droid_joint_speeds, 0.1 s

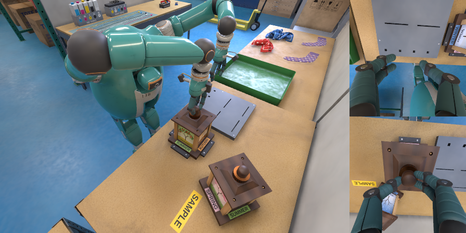R joints 130 47 -99 98 -59 76 153, 432 -40 189, 1 0 -100, -12 99 0, 22, tips 0 -19 145, 12 20 146, -12 19 146. L joints 111 85 -82 123 -69 87 -28, 372 242 176, 0 -1 -100, 1 -100 1, 49, tips 0 34 145, 12 -33 146, -12 -33 147. Torso joints 470. Base. Camera 658 -465 647, -42 54 -73, 78 62 1

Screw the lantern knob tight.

[-0.01, 0.00, 0.02, 0.01, -0.01, 0.01, -0.10, 0.81, 0.000, -0.033, 0.007, 0.000, 0.032, 0.006, 0.000, 0.032, 0.006, 0.00, 0.00, 0.00, 0.00, 0.00, 0.00, 0.00, 0.61, 0.000, 0.000, 0.000, 0.000, 0.000, 0.000, 0.000, 0.000, 0.000, 0.000, 0.000, 0.000, 0.00]
